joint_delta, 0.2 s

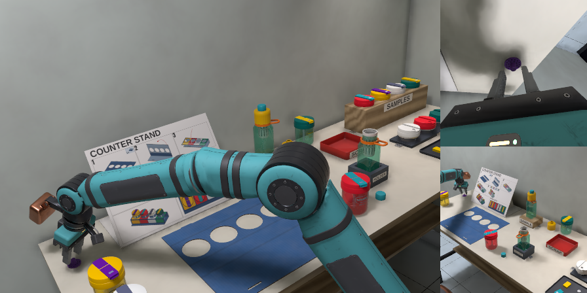R joints -40 27 78 0 52 0, 783 610 834, 30 25 -92, -64 76 0, 34. Camera -263 613 1534, 83 -38 -41, -46 -88 -10

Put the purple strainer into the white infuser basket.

R500501506500493500500
